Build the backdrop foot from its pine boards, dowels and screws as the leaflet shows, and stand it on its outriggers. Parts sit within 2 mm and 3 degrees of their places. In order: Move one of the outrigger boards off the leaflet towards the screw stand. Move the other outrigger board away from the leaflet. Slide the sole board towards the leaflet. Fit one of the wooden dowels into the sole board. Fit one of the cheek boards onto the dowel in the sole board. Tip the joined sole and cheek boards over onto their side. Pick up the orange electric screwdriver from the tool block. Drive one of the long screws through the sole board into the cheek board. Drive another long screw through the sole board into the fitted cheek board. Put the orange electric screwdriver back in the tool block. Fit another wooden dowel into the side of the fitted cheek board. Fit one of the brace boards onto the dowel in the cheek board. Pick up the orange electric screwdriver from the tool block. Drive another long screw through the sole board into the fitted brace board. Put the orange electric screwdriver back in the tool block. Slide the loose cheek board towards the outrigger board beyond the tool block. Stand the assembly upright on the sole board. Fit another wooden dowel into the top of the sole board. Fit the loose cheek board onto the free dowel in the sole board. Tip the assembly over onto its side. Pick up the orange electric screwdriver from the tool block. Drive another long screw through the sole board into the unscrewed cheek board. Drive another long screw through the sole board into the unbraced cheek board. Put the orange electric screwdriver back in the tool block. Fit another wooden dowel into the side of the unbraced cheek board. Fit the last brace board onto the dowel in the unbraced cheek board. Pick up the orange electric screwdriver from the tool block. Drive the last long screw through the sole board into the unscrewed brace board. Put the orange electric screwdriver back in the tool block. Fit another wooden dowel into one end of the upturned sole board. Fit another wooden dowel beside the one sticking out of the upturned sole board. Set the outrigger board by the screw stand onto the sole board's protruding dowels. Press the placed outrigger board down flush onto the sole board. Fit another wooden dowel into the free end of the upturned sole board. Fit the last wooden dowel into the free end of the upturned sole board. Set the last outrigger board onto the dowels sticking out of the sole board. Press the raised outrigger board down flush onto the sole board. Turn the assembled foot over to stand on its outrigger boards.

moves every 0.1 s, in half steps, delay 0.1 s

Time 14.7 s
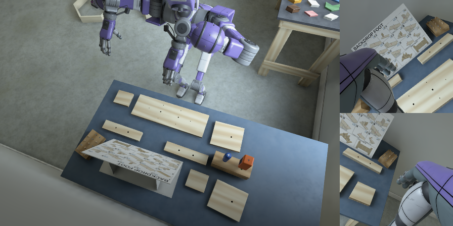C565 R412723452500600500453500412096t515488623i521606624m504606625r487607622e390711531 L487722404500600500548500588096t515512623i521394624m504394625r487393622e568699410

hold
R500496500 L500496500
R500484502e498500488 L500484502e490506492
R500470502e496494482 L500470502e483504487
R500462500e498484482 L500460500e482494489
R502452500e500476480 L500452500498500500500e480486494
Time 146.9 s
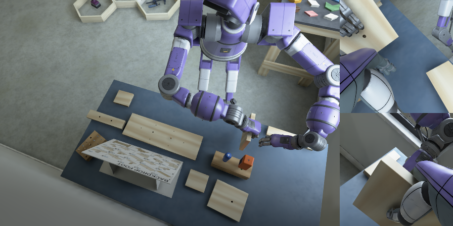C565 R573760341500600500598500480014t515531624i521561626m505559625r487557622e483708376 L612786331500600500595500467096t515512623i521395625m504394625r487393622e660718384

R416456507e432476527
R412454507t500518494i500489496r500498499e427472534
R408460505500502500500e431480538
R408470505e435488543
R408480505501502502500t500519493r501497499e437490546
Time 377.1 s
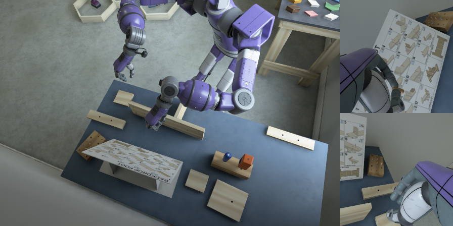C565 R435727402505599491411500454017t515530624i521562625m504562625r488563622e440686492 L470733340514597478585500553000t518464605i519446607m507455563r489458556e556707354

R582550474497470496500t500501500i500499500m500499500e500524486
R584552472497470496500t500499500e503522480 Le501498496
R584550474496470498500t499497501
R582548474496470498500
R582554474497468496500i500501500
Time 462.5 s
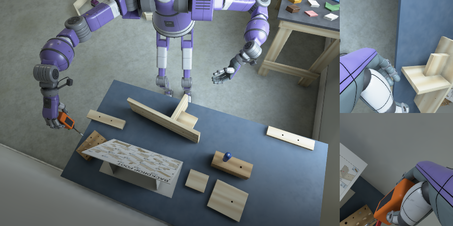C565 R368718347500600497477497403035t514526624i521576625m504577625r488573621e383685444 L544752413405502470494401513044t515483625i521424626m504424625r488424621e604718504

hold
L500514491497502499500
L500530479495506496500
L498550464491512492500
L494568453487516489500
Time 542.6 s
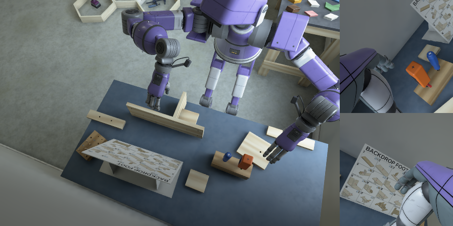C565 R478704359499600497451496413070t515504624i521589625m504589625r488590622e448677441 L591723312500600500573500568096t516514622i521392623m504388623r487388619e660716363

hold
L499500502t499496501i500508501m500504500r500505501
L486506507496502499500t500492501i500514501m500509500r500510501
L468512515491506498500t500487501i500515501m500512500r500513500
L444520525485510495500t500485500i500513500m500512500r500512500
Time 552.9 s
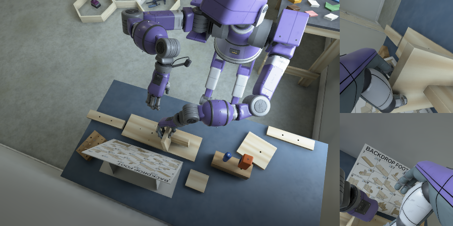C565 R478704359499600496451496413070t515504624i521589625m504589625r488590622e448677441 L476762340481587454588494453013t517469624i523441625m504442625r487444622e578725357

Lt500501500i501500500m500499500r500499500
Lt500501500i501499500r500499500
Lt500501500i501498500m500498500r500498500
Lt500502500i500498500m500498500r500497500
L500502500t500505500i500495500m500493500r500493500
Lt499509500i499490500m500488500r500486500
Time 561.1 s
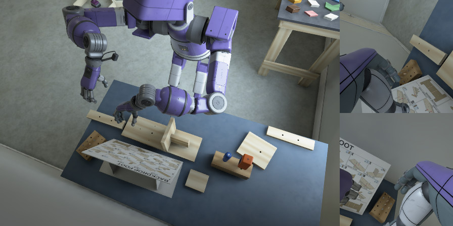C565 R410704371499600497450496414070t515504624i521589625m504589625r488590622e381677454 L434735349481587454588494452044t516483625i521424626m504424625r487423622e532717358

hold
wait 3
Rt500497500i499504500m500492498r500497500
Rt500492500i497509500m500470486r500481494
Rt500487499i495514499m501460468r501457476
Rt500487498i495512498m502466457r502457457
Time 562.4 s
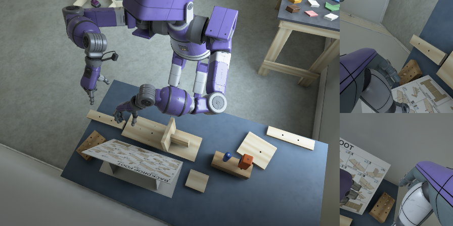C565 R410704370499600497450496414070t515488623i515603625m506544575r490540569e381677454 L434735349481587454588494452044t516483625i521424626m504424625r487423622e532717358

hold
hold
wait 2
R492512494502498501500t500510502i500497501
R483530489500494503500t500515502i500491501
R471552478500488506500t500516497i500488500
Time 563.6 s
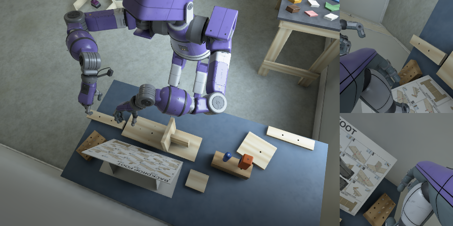C565 R398724362492600499464496407034t516514610i516582616m506544575r490540566e379687454 L434735349481587454588494452044t516483625i521424626m504424625r487423622e532717358

R453580466501482508500t501510499i501490498
R453584466502480510500t501509500i501489500
R452584464502480510500i501495500
R452582464501482508500i501495500
R452582464501482508500t500498500i500496500
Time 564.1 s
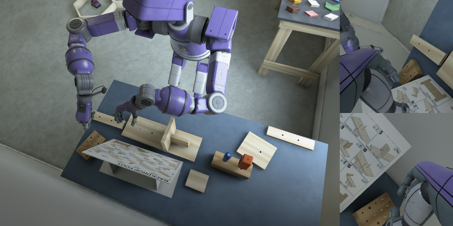C565 R385746353485599500481497402012t517528607i517567608m506544575r490540566e380694450 L434735349481587454588494452044t516483625i521424626m504424625r487423622e532717358

R454580464501482508500t500499500e511524465
R453584466504482508500t500501500
R455580467504482508500t500501499i500498499
R459578468501484508500t500503498i501496498m500500498r500501498
R467570474499488507500t500500499i500499499m500500499r500500499
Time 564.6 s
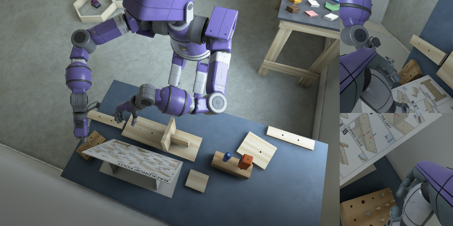C565 R371769344477597500499500400009t517529607i518563608m506544574r490540566e383703439 L434735349481587454588494452044t516483625i521424626m504424625r487423622e532717358

R480562483500492503500t500501500i500501500m500500501
R492552491499496502500m500500501r500500501
R498536496
R498522499
R500510500500500500500
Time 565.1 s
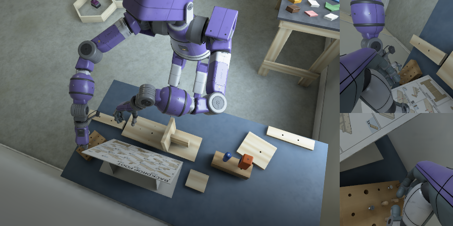C565 R366786340474597498506500400007t517531606i518563607m506544574r490540566e389713432 L434735349481587454588494452044t516483625i521424626m504424625r487423622e532717358

hold
hold
R501504498
R501508498
R501514498
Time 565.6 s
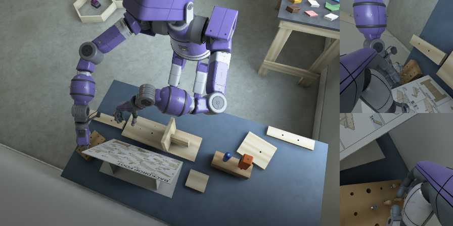C565 R366787339474597498506500400007t517531606i518563607m506544574r490540566e389713432 L434735349481587454588494452044t516483625i521424626m504424625r487423622e532717358

R501520498
R501522498
R500520497
R498514499
R500508500
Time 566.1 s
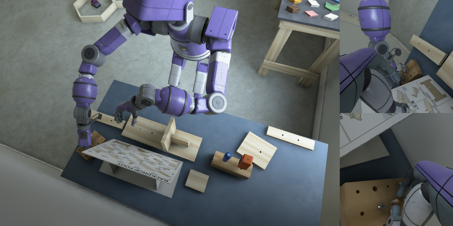C565 R367792339474597499506500400007t517531606i518563607m506544574r490540566e391716430 L434735349481587454588494452044t516483625i521424626m504424625r487423622e532717358

R500504500
hold
hold
hold
Rt500502500i500498500
Rt500505500i500496500
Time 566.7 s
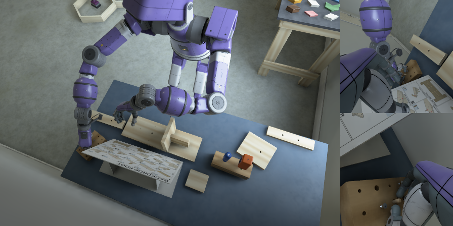C565 R367793339474597498506500400007t517531606i518563607m506544574r490540566e391717430 L434735349481587454588494452044t516483625i521424626m504424625r487423622e532717358

Ri500495500
Ri500495500
Ri500495500
Rt500501500i500495500
Rt500502500i500499500
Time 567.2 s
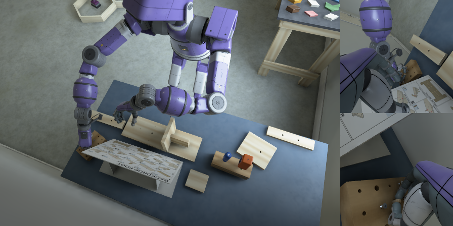C565 R367793339474597498506500400000t517536606i518556608m506543574r490540566e391717430 L434735349481587454588494452044t516483625i521424626m504424625r487423622e532717358

Rt500500499i500499499
Rt501502498i501497497m500500498r500500498
Rt501504497i501494496m500500497r500500497
Rm500500497
Rt500505498i501494498m500500497r500500497
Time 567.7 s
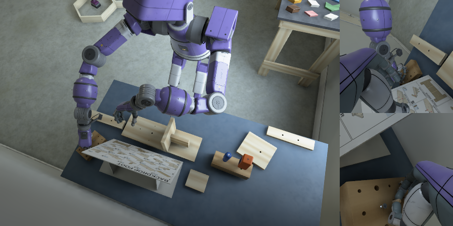C565 R367793339474597498506500400000t518536605i519555607m506544572r490541564e391717430 L434735349481587454588494452044t516483625i521424626m504424625r487423622e532717358

Rm500500497r500500497
Rm500500497
Rt501505498m500500497r500500497
Rm500500497
hold
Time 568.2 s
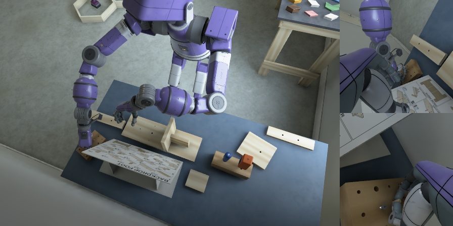C565 R367793339474597499506500400000t517536605i519554608m507544567r490541559e391717430 L434735349481587454588494452044t516483625i521424626m504424625r487423622e532717358

Rm500500497r500501498
R500498500
R500496500
R500492500m500501498r500501498e498488499
R500488500
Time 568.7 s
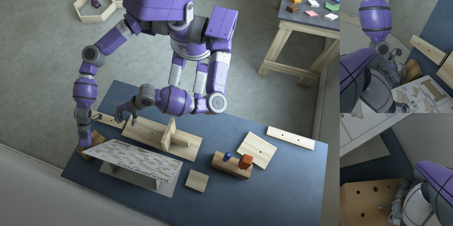C565 R367792339474597499506500400000t518536605i519554608m507544564r490542557e391717430 L434735349481587454588494452044t516483625i521424626m504424625r487423622e532717358

R500482500
R500478500
R500468500
R500462500
R500462500
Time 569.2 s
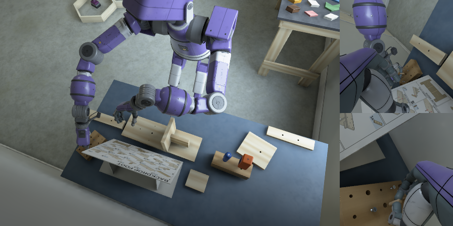C565 R367785339474597498506500400000t518536605i519554608m507545562r490542556e389711432 L434735349481587454588494452044t516483625i521424626m504424625r487423622e532717358

R500470500
R500484500
R500494500
R500498500
hold
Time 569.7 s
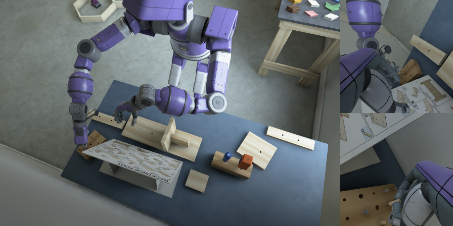C565 R367780339474597499506500400000t518536605i519554608m507545562r490542556e388709433 L434735349481587454588494452044t516483625i521424626m504424625r487423622e532717358

hold
L512492495
L529482488
L551468480
L567458473
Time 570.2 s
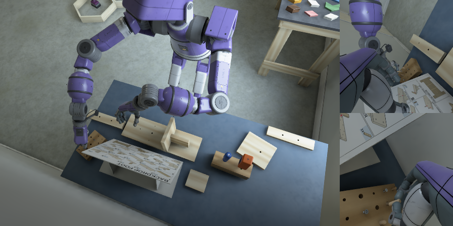C565 R367780339474597498506500400000t518536605i519554608m507545562r490542556e388709433 L438732347481587454588494452044t516483625i521424626m504424625r487423622e534716357

L576450470
L571454471
L553464477
L536476486
L516490493
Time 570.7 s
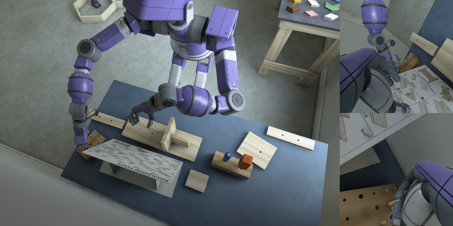C565 R367780339474597498506500400000t518536605i519554608m507545562r490542556e388709433 L456721340480587454588494452044t516483625i521424626m504424625r487423622e548712355

L505498497
hold
hold
R499484507500496500500
R498466514500490500500
R496442526498482499500
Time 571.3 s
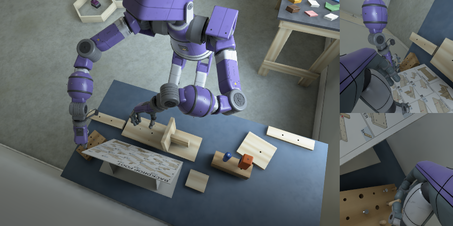C565 R366778340474597498508500400000t518536605i519554608m507545562r490542556e386708435 L457720339481587454588494452044t516483625i521424626m504424625r487423622e550711355

R496422536498476499500
R496410541498474499500e473460556
R501410543498472499500
R516424540500470497500
R538444532500470497500
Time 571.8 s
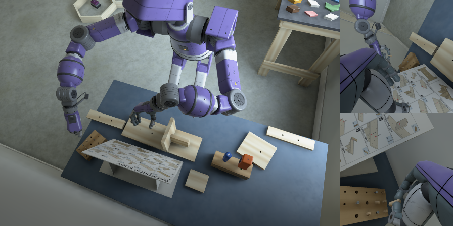C565 R366758349475597491528498404000t518536605i519554608m507545562r490542556e381700448 L457720340481587454588494452044t516483625i521424626m504424625r487423622e550711355

R565468526498470499500
R585488520498470499500
R598498517500468497500
R601500517500468497500e498496512
R602502518500468497500e499496504
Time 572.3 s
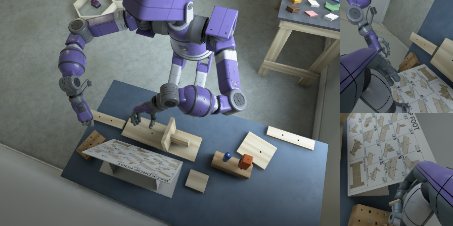C565 R385750355480597483554496416000t518536605i519554608m507545562r490542556e379699456 L457720340481587454588494452044t516483625i521424626m504424625r487423622e550711355

R596504516498470499500e500500500
R596516510498474499500
R593530505500478497500
R589546497500480497500
R586556491498484499500
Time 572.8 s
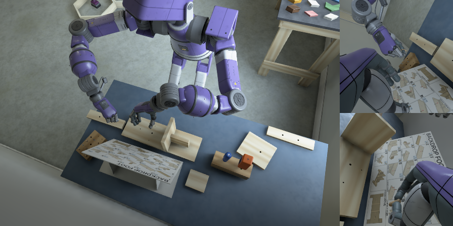C565 R414755359487597477576495435000t518536605i519554608m507545562r490542556e379701452 L457720340481587454588494452044t516483625i521424626m504424625r487423622e550711355

R583560489498486499500
R580560489498486499500e517522452
R583562489498486499500
R582560490498486499500
R579560491500488500500
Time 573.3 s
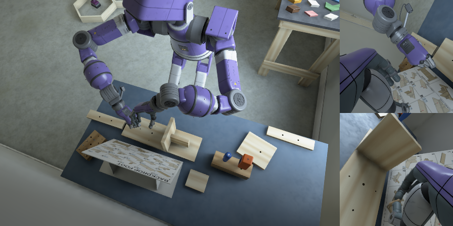C565 R438772355491596475584494446000t518536605i519554608m507545562r490542556e385709439 L457720340481587454588494452044t516483625i521424626m504424625r487423622e550711355

R573560491500488500500
R558558494498490499500
R538558495498494499500
R517550499e516522485
R506540500
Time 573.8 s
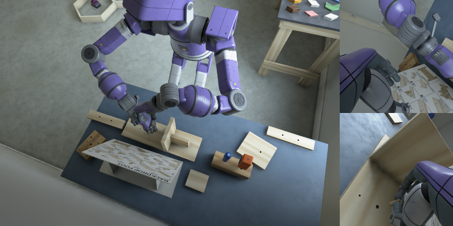C565 R453786353494596474588493453000t518536605i519554608m507545562r490542556e391717431 L457720340481587454588494452044t516483625i521424626m504424625r487423622e550711355

R500526500
R500514500
R498504499t501504499i501494497r500501500
hold
hold
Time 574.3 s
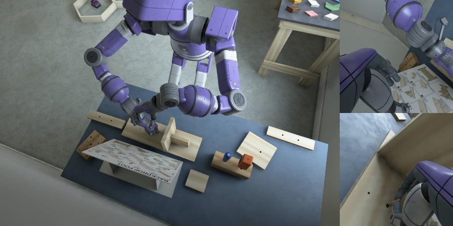C565 R453793353494596474588493453000t518536606i519554608m507545562r490543555e393720429 L457720340481587454588494452044t516483625i521424626m504424625r487423622e550711355

R499502502
R499504502
R498508499
R500508497
R500510500
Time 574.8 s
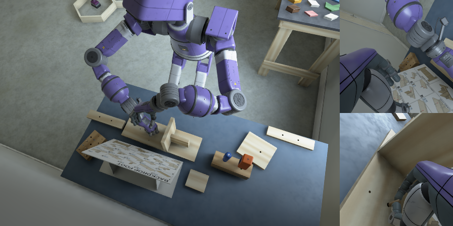C565 R453794353494596474588493453000t518536606i519554608m507545562r490543556e393720429 L457720340481587454588494452044t516483625i521424626m504424625r487423622e550711355

R500510500
R500508500
R500508500
R500508500
R499508502
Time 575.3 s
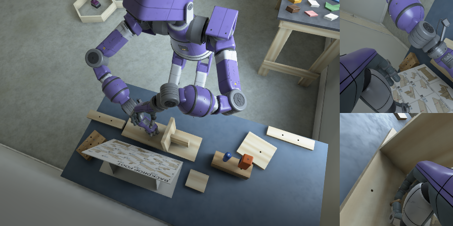C565 R453796353494596474588493453000t518536606i519554607m507545562r490543556e393721429 L457720340481587454588494452044t516483625i521424626m504424625r487423622e550711355

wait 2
R499504502t501504499i501496498
Rt500501499i500499499
R497502500t500499500i500501500
R500500500t500498500
R500498500t500498500i500501500
R500494500t500497501i500502500
R498484499t500494502i499507500m500500502r500499502
